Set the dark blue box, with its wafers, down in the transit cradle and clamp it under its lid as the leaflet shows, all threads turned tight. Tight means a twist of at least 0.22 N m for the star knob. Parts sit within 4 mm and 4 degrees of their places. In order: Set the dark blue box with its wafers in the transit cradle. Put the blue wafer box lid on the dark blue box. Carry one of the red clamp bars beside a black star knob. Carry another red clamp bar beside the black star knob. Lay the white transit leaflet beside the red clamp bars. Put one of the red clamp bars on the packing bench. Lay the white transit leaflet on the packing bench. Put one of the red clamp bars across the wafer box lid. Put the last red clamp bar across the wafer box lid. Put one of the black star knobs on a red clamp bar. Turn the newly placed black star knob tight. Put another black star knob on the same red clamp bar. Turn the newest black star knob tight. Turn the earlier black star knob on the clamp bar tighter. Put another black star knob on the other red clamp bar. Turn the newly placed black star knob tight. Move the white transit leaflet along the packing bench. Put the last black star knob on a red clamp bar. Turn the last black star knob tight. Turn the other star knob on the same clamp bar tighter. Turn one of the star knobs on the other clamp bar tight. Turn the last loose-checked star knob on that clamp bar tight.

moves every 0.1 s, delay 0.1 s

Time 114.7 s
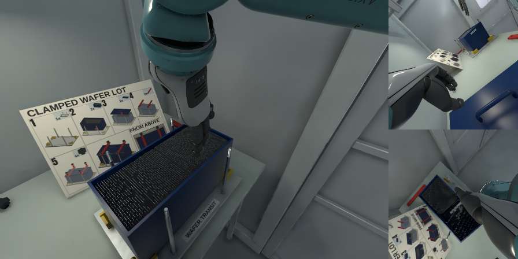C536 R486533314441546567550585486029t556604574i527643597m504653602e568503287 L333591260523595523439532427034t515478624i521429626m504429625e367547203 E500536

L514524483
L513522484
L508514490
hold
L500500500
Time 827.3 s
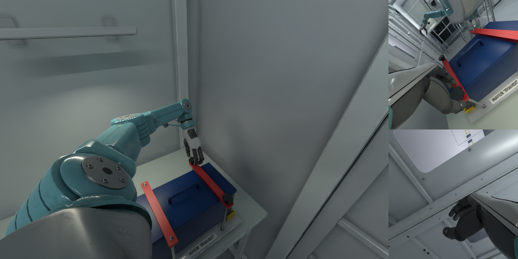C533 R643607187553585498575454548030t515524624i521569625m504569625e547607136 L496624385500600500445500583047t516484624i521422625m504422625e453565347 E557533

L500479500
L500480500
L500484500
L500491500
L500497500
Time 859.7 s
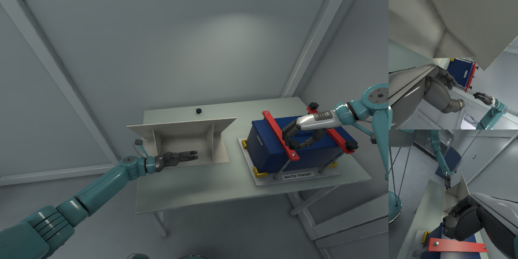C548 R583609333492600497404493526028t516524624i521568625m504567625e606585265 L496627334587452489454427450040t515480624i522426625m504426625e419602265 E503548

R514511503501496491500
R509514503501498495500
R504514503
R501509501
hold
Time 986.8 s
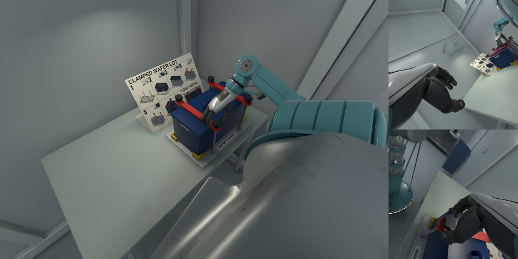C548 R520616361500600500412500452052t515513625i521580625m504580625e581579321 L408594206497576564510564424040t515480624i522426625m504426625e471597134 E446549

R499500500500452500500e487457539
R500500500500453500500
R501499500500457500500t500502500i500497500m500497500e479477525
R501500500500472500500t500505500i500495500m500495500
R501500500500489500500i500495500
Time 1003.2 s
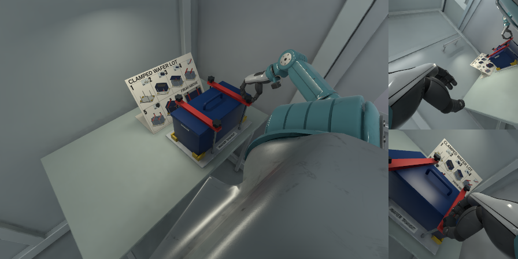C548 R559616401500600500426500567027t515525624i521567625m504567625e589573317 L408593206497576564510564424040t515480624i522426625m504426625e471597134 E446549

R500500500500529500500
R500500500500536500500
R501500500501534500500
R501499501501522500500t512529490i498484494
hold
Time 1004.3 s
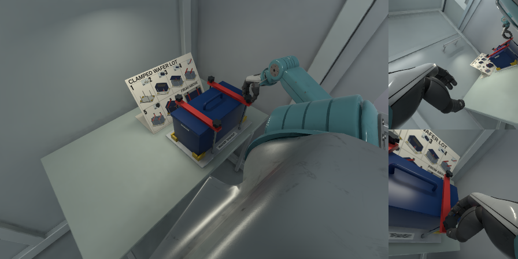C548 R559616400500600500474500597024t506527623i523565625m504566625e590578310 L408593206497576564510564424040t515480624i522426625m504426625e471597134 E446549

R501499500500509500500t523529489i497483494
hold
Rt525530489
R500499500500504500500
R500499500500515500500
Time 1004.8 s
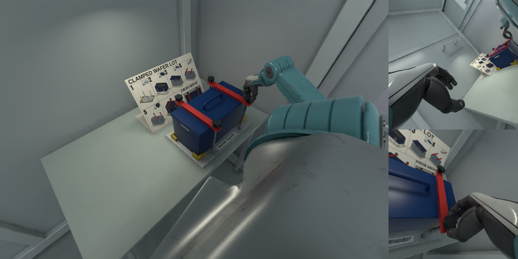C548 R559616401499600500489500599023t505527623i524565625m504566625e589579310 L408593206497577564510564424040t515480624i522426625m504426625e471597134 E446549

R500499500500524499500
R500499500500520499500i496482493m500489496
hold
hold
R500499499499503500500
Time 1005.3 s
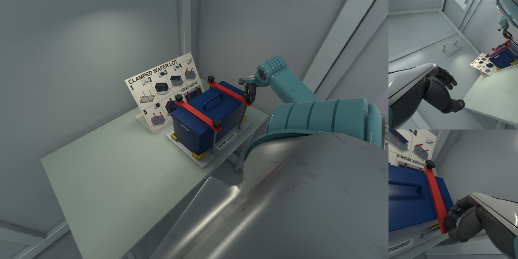C548 R559616401500600501511499599023t502528622i524565625m504566625e587581311 L408593206497577564510564424040t515480624i522426625m504426625e471597134 E446549

Rt527529489i495481492
Rt516523494i496484494m500492497
Rt508507499i498495498m500497499
Rt501499500i501500500m500501500
Rt502498500i501501500m500501500
Rt502498500i501502500m500502500
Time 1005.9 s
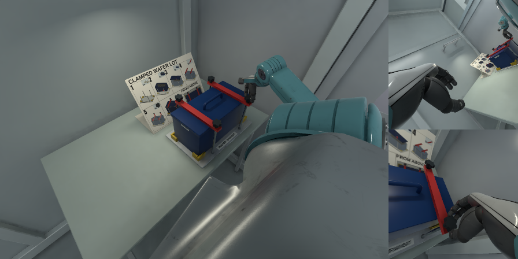C548 R559616401499600500512500599026t500526622i525567625m504568625e587581311 L408593206497576564510564424040t515480624i522426625m504426625e471597134 E446549

Rt502498501i500502500m500502500
Rt504493501i499505500m500505500
Rt509489502i498510500m500509500
Rt512492502i498511500m500506500
Rt509497501i497505500
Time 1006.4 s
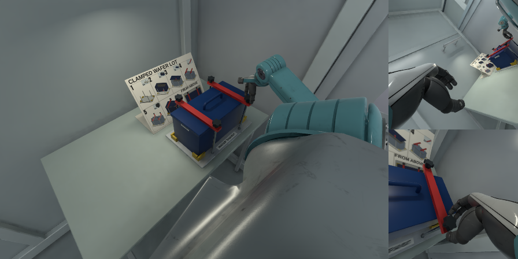C548 R559616401500600500513500599045t508517624i524577625m504576625e587581312 L408593206497576564510564424040t515480624i522426625m504426625e471597134 E446549

R500499500t506499501m500502500
R500495500i498499500
R500489500
R500482500
R500478500t501500500
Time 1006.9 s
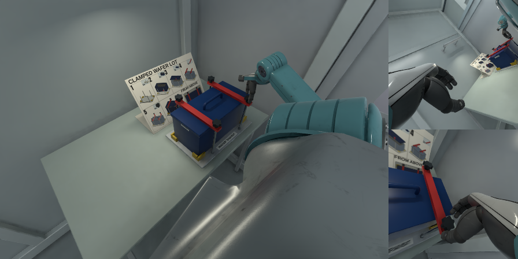C548 R559613401500600500514500599047t514516625i521578625m504578625e587581312 L408593206497576564510564424040t515480624i522426625m504426625e471597134 E446549

R500480500e504491505
R500484500
R500490500
hold
R500500500
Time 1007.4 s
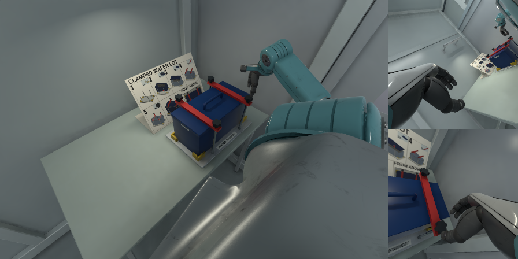C548 R559604401500600500513500599047t515516625i521578625m504578625e588577314 L408593206497576564510564424040t515480624i522426625m504426625e471597134 E446549

hold
R500499500
R498492501
R497485503500498500500
R494487510500494500500
R492494516500491500500
R493499518500491500500
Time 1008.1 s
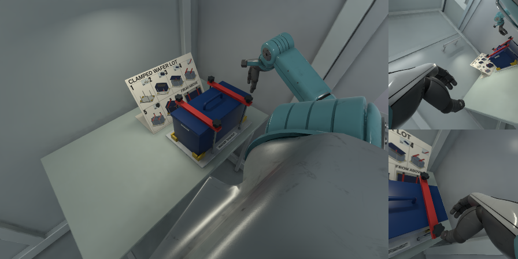C548 R557600403500600500508500600047t515516625i521578625m504578625e587574319 L408593206497576564510564424040t515480624i522426625m504426625e471597134 E446549

R495501515500493500500
R497501509500496500500
hold
hold
hold
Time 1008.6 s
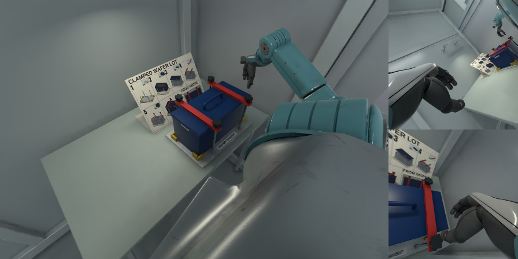C548 R555600408500600499499501600047t515516625i521578625m504578625e586572322 L408593206497576564510564424040t515480624i522426625m504426625e471597134 E446549

B500497505
B500488519
B500477536
B500467550
B500462557
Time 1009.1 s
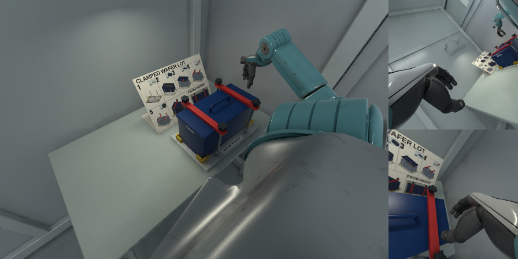C548 R555600409500600500499500600047t515516625i521578625m504578625e587572319 L408594206497576564510564424040t515480624i522426625m504426625e468597134 E446549

B500464555
B499470546
B499481530
B500493512
hold
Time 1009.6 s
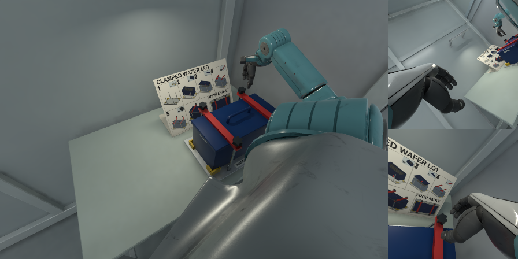C548 R555600408500600499499501600047t515516625i521578625m504578625e586572320 L408593205496577564510564424040t515480624i522426625m504426625e470597133 E446549

hold
hold
hold
hold
hold
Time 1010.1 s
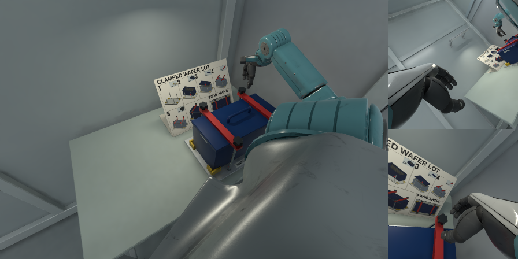C548 R555600408500600500499500600047t515516625i521578625m504578625e586572321 L408593206497576564510564424040t515480624i522426625m504426625e471597134 E446549

R500502506500497500500
R501505512501495500500
R500508516501493500500
R499510516500493500500
R500510513500494500500
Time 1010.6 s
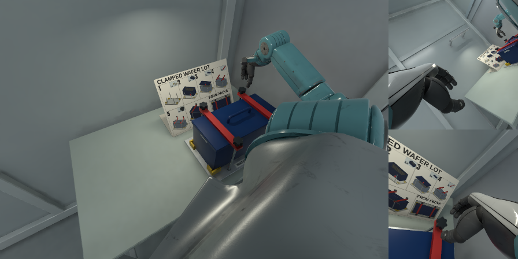C548 R555603414500600500491500600047t515516625i521578625m504578625e585571323 L408593206497576564510564424040t515480624i522426625m504426625e471597134 E446549

R501511508
R501507504
hold
R500500500
hold
R500501500
R499504500
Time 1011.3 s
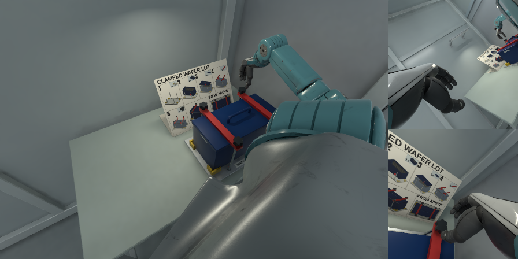C548 R555606417500600500488500599047t515516625i521578625m504578625e584570326 L408593206497576564510564424040t515480624i522426625m504426625e471597134 E446549

R499507500
R499508500500499500500
R499508500
R499508500
R499509500
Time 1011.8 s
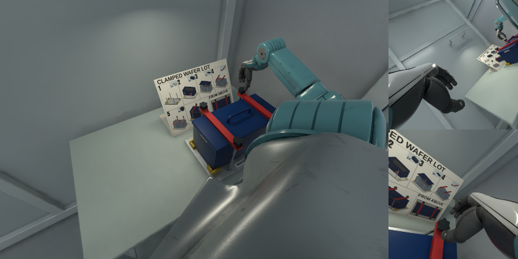C548 R555609417500600500487500599047t515516625i521578625m504578625e583571325 L408593206497576564510564424040t515480624i522426625m504426625e471597134 E446549

R499511500
R500512500
R500510500
R500507500t500503500i500498501m500497500
Rt500505500i500495501m500495500
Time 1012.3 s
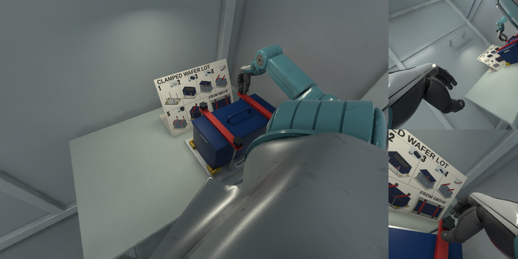C548 R555615417500600500487500599047t515516625i521578625m504578625e583573325 L408593206497576564510564424040t515480624i522426625m504426625e471597134 E446549

Rt500505500m500495500
R500500500t500505500i500494500m500495500
Rt500504500i500493500m500495500
Rt500504500i500493500m500495500
Rt500505500i500493500m500495500
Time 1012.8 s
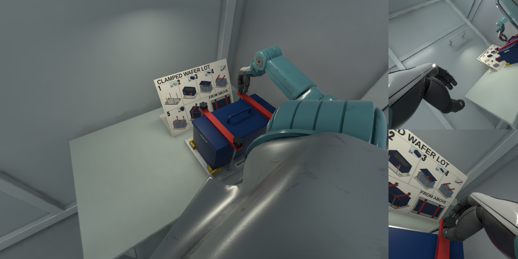C548 R555615417500600500487500599034t515522625i521571626m504571625e582573325 L408593206497576564510564424040t515480624i522426625m504426625e471597134 E446549

Rt500500499i500498499m500495500
Rt500506498i500494498m500498499
Rt501518495i500486496m500495498
Rt503530491i499480493m501492496
Rt503532489i499478492m501491496
Rm501490496
hold
R500500500
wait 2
R500500500500515500500
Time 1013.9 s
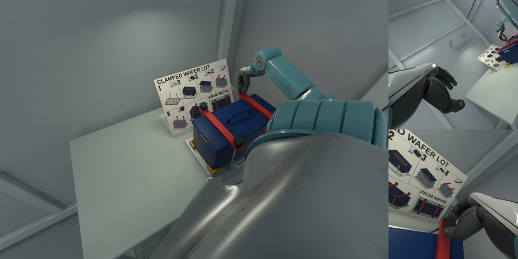C548 R555616417500600500487500599027t515525624i522567625m505567625e582573325 L408593206497576564510564424040t515480624i522426625m504426625e471597134 E446549

R500500500500529500500
R500500500500535500500
R501500500500534500500t508530490i498479493
R501499500500522500500
Rt512530490m500488496
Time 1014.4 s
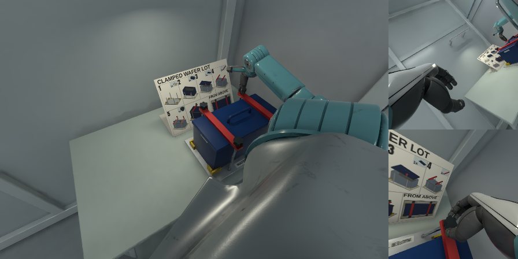C548 R555616417500600500531500595026t509525623i523565625m505569625e578575327 L408593206497577564510564424040t515480624i522426625m504426625e471597134 E446549

R502499499500502500500t515530490
Re502496501
hold
Rt516530489
R501500500500503499500
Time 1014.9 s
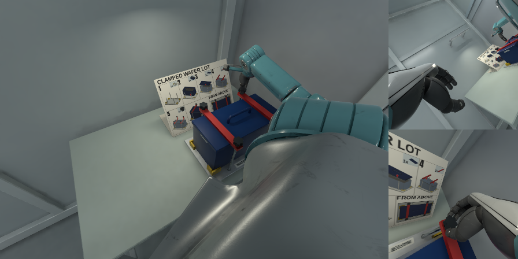C548 R555616417500600500538500593026t508526623i523565625m505568625e578575328 L408594206497577564510564424040t515480624i522426625m504426625e471597134 E446549

R501500500500513500500t517531489i497480492m500489496
R501500499500523500500
R501500500499518500500t519531489
R501499500499508500500
R501499499500503500500t524531488
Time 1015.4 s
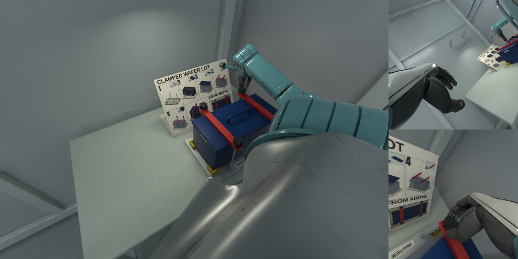C548 R555616417500600500556500583024t506526623i524564625m504567625e574575330 L408594206497577564510564424040t515480624i522426625m504426625e471597134 E446549

hold
hold
R500500499499514500500
R500500499500525500500i496479492
R500499500500521500500
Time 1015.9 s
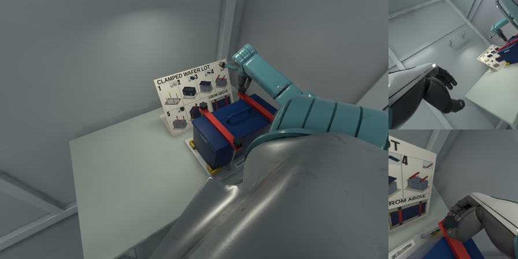C548 R555616417500600500562500579024t506527623i524565625m504567624e573575332 L408594206497576564510564424040t515480624i522426625m504426625e471597134 E446549

hold
hold
hold
Rt513516497i498489496m500495498
Rt499500500i500499500m500499500
Rt500499500i500501500m500501500
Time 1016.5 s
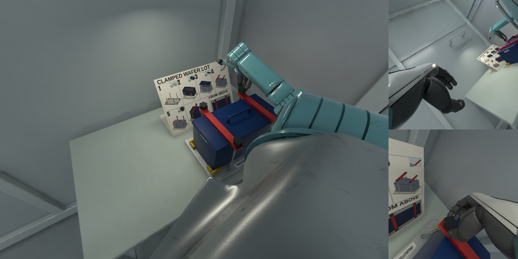C548 R555616417500600501573500568023t501527622i524564625m504567625e569575334 L408594206497577564510564424040t515480624i522426625m504426625e471597134 E446549

Rt502498500i499502500m500501500
Rt502498500i499502500m500502500
Rt502497500i500502500m500502500
R500500499t507491501i499509500m500509500
Rt510491502i498511499m500509500
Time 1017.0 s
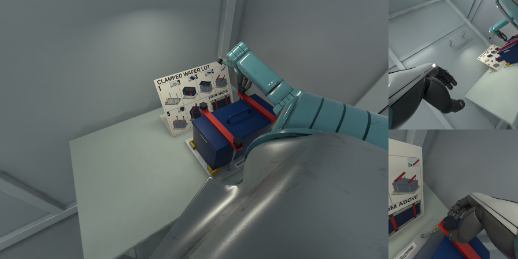C548 R555616417500600501575500566030t501524622i524568626m504570625e569575334 L408594206497576564510564424040t515480624i522426625m504426625e471597134 E446549

Rt510495502i497510499m500506500
Rt507499501i498503500m499500500
R500497500t504499500i499501500m500501500
R500492500m500501500
R500485500t502499500
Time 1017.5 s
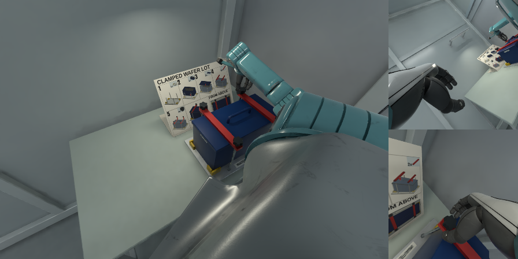C548 R555615417500600500575500566046t513517624i522578625m504577625e569575334 L408594206497576564510564424040t515480624i522426625m504426625e471597134 E446549

R500480500
R500479500
R500481500
R499487500
R500494500
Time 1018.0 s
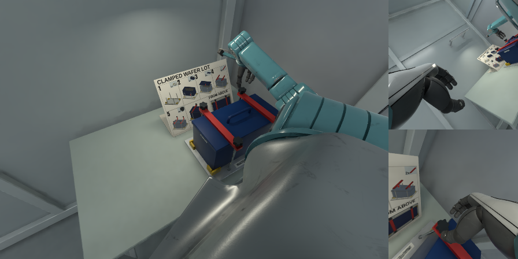C548 R555606417500600500575500566048t515516624i522578625m504578625e570572336 L408594206497576564510564424040t515480624i522426625m504426625e471597134 E446549

hold
hold
hold
R501491499500500499500
R504481498501500498500e507491501
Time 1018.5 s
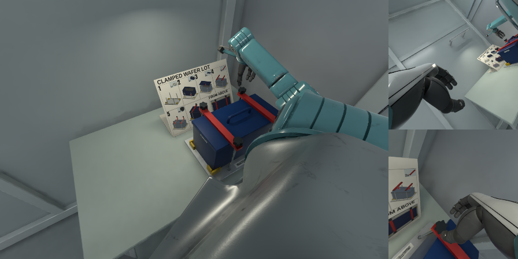C548 R555604417500600500575500566048t515516624i522578625m504578625e570571336 L408594206497576564510564424040t515480624i522426625m504426625e471597134 E446549

R509475497505500495500
R514474497508500491500
R520470497510500488500
R525465498511499487500
R528464499511499486500
